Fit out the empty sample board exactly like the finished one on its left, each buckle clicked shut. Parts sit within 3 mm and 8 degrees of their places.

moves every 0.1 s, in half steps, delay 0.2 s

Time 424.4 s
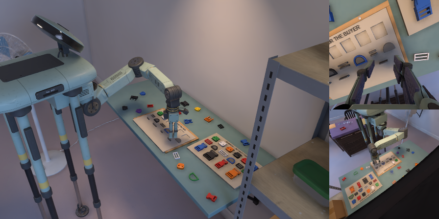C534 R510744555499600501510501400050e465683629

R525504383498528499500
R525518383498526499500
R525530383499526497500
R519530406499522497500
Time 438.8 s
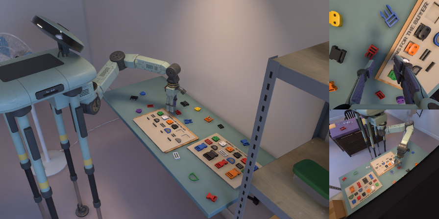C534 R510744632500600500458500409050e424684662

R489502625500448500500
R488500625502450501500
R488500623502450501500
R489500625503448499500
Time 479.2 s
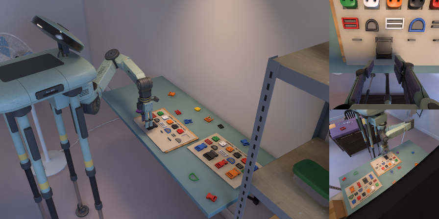C534 R472745587500600500554500416053e422681662

B498488502
B497485503
B496482503
B495478504
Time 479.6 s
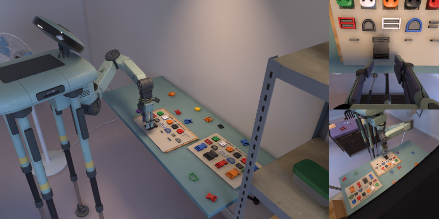C534 R474745584500600500554500416053e424681658

B494475505
B494473505
B494469506
B493467506
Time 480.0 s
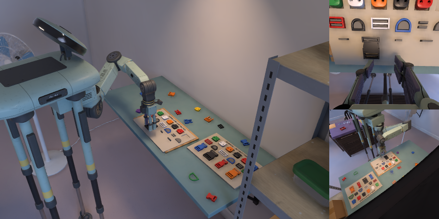C534 R479745577500600500556500417053e427681650

B492465506
B492463507
B492461508
B492459508
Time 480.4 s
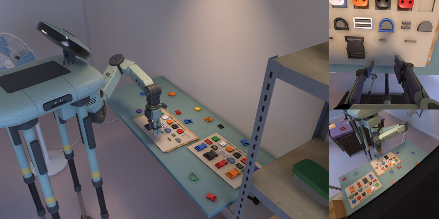C534 R486745566500600500557500418053e433681638

B491457508
B491457508
B491457508
B490455508
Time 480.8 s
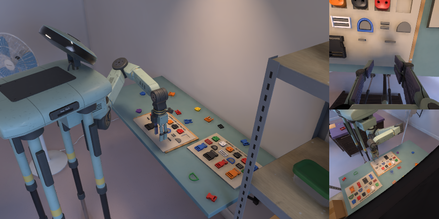C534 R495745554500600500559500419053e441681624

B490454508
B491455509
B491455509
B491456508
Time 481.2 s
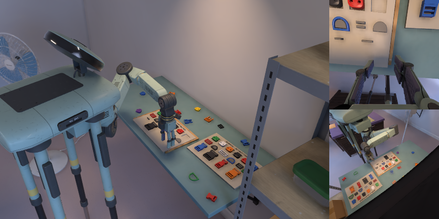C534 R505745540500600500561500421053e449681609

B490457508
B491457508
B491459508
B492460508
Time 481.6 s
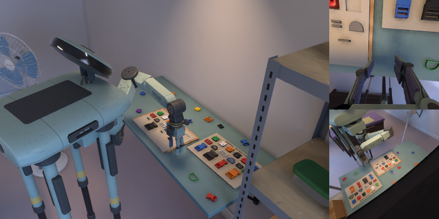C534 R515745527500600500563500422053e457681595

B492462507
B492463506
B492465506
B493468506
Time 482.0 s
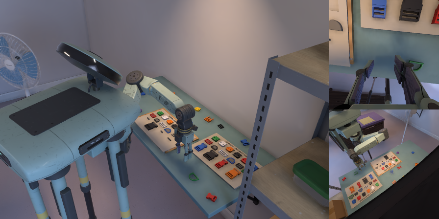C534 R524745516500600500565500424053e465681582

B494472506
B495475505
B495476505
B496479504
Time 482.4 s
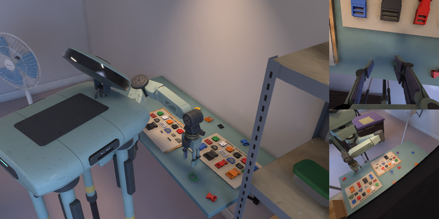C534 R531745508500600500566500425053e471681573

B496483503
B497487502
B498490502
B499493501
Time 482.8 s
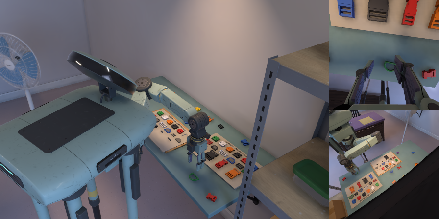C534 R536745502500600500567500426053e475681568

hold
hold
hold
hold
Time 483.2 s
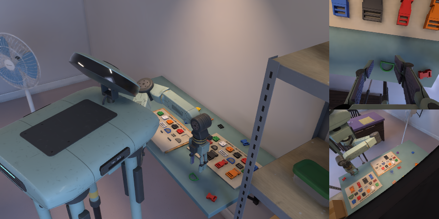C534 R538745501500600500567500426053e476681566

hold
R499502497500512500500
R498504495500528500500
R497506490500548500500
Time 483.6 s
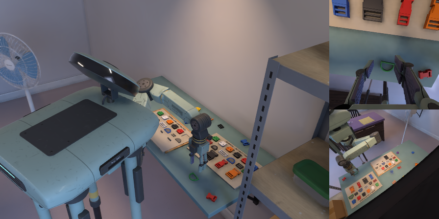C534 R538745501500600500565500424053e476681567

R496506488500562500500
R496506488500568500500
R496508488500568500500
R495508485500568500500
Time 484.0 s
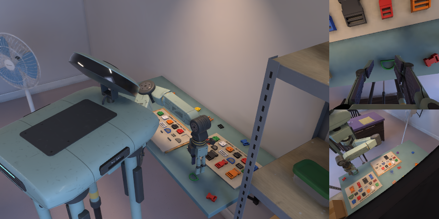C534 R537747498500600500527500404053e479687568

R495508485500570500500e520534504
R496506488500570500500e520536504
R496506488500568500500
R495506487500568500500
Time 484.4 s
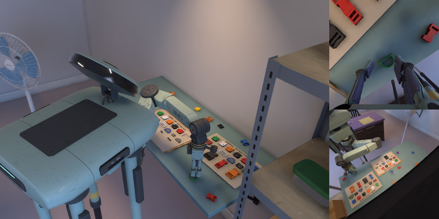C534 R536748495500600500475500403053e483694568

R495506487500570500500
R497506486500570500500
R496504488500566500500
R497504490500554500500
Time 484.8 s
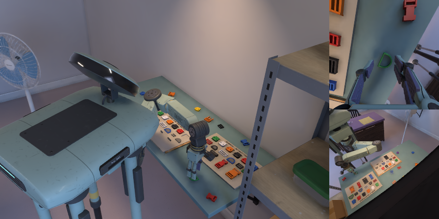C534 R535750492500600500431500428053e487699568

R499502493500536500500
R500502496500518500500
hold
hold
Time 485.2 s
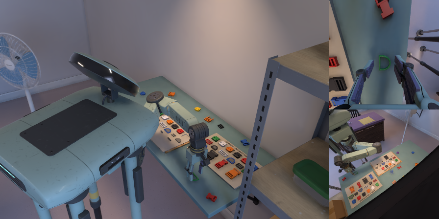C534 R535750491500600500412500452053e489701568

hold
R492504510500498500500
R486508518500496500500
R488516514
R496522505
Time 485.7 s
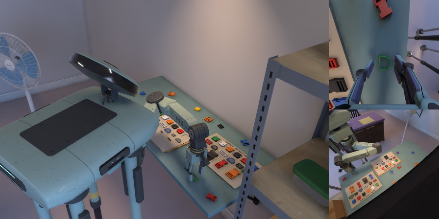C534 R534751492500600500413500451053e486702569

R500520500
R501516498500500500460
R500510500500500500460
R500506500500500500460
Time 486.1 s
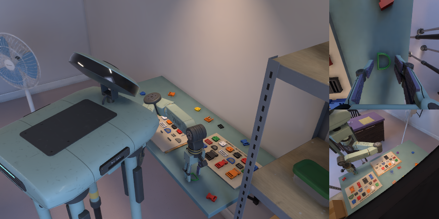C534 R533755493500600500413500450053e485704569

R500502500500500500460
R500500500500500500460
hold
hold
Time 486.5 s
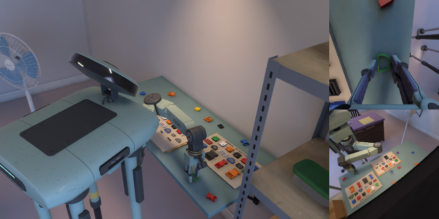C534 R533756493500600500413500450036e485705570

hold
hold
R500484500e503498499
R499470502500498500500e501490498
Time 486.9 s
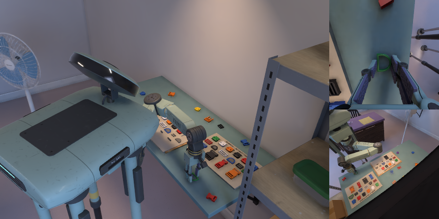C534 R533756493500600500413500450035e485705570

R498470510500486500500e488486502
R495476522500470500500
R493472538500448500500
R489468552500430500500
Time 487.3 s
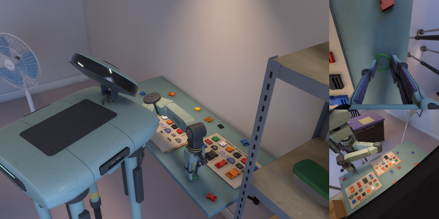C534 R532751495500600500417500444035e482702570

R488472556500424500500
R488482556499424502500
R490490556501422503500
R489496558502422501500e435482499
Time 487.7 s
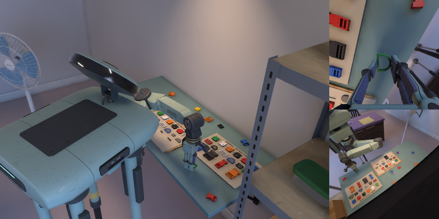C534 R530745505501600500455500411035e468696571

R489500558501422498500e437490496
R488500556500422500500
R488500556500422500500
R489500558502422501500
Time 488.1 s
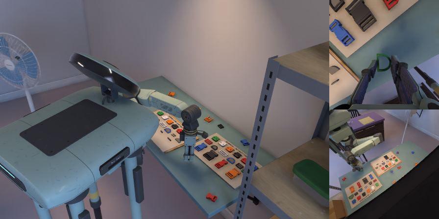C534 R528744518500600500512500401035e454693571

R487500557500422500500
R488500556500424500500
R488500556500422500500
R490500556502422501500e462482487
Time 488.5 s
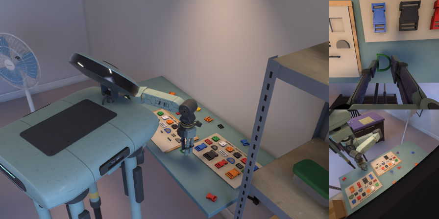C534 R525744530500600499565500424035e442689568

R490504556502424501500e469486487
R490508556500424500500e469488487
R488512556500422500500
R488516556502422501500
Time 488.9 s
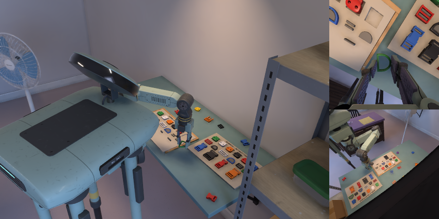C534 R523745542500600500596500472035e435686565

R488518556502424501500
R489516554501428498500
R491512544501440498500
R495508528502460501500
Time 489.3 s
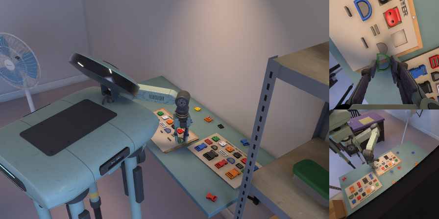C534 R520748555500600500595500530035e430682562

R498504514502480501500
R498502504500494500500
hold
hold
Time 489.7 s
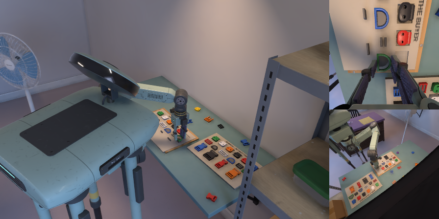C534 R519750560500600500585500553035e429681561

R501506498
R501512498
R501514498
R500512500
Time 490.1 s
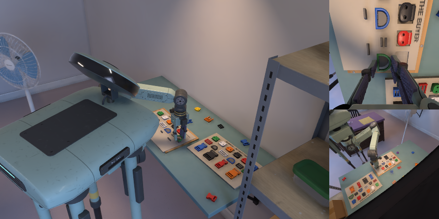C534 R519751560500600500585500553035e429682562

R500510500
R500510500
hold
hold
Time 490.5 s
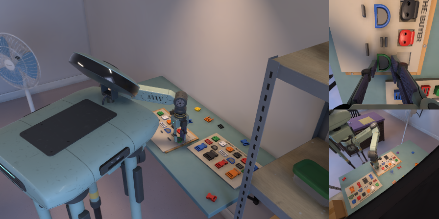C534 R519753559500600500585500553035e429682562

hold
R499502502500500500510
R499502502500500500506
R500500500
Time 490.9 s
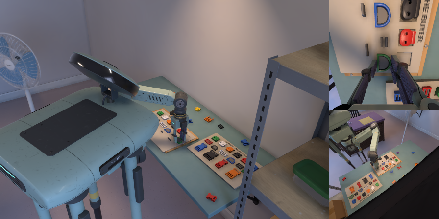C534 R519754560500600500585500553036e429683562

hold
hold
hold
R500486500
R504470502e501494498
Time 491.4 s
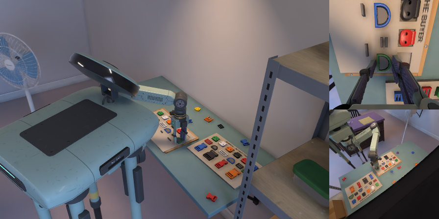C534 R519754560500600500585500553042e429683562

R519464512
R539466520500502500500
R567472536500504500500
R591482548500506500500
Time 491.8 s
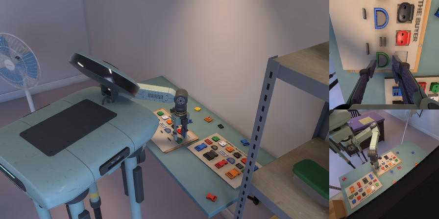C534 R522747561500600500585500553042e433681563

R601492555500506500500
R601498555502506501500
R601500555503506499500
R603500555503506499500
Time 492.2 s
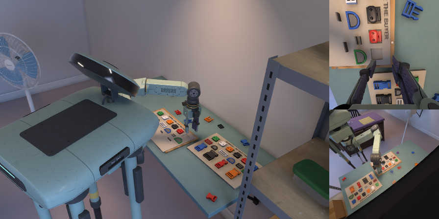C534 R541744571499600499587501549042e454681567

R601504555503506499500
R601508555501506498500
R601520555502506496500
R597530553503506497500
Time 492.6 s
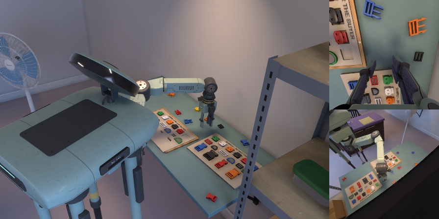C534 R563744583499600499589501545042e478686568

R578530543
R554522531503502499500
R525512517
hold
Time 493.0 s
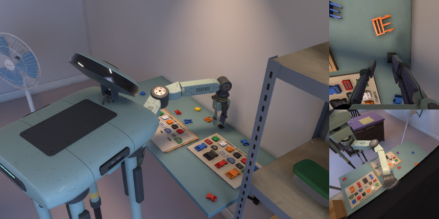C534 R581749593499600499591501542042e498693563

hold
R499500502
R500502500
R499514502
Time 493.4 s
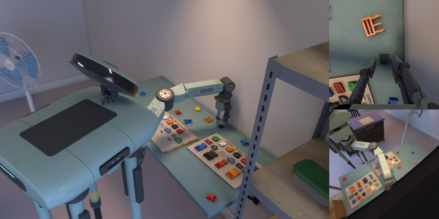C534 R583750594500600500591500542042e499693563

R498528504503500499500
R499528502
R500518500500498500460
R500510500500498500460
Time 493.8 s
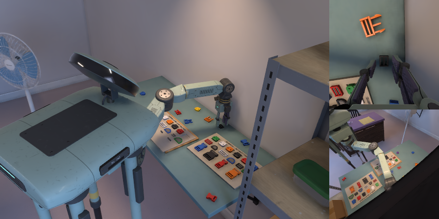C534 R583754595500600501591499542042e498695564

R500506500500500500500
hold
hold
R500484500
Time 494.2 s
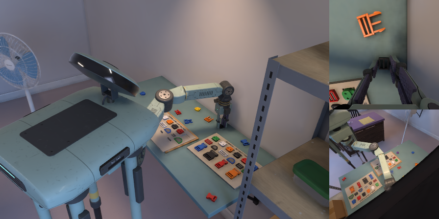C534 R583756595500600501590499543026e498696564

R496470498
R480462492
R456464486500498500500
R425462478500496500500
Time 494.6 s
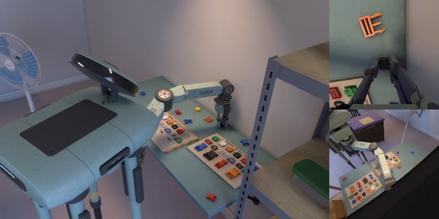C534 R583752594500600501590499543025e496693564

R401464468497494501500e389470523
R388476462497494501500
R386492462497494501500
R384500461497494503500
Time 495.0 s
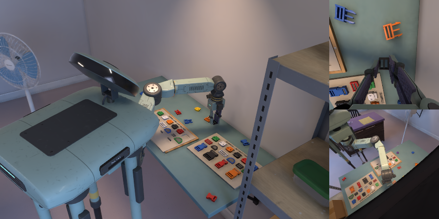C534 R565744589501600502589498546025e473686568

R388500462497494503500
R388500462497494501500
R386502462497494501500
R384516461497494501500
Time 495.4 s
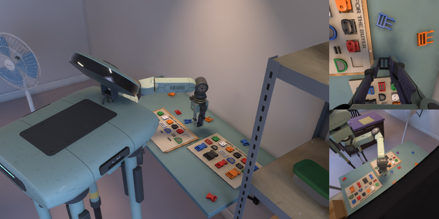C534 R541744581501600502587499549025e448682567

R392530464497494501500e396512470
R414530471e420516474
R441520480499498502500e446512480
R471510490499498502500e476504490
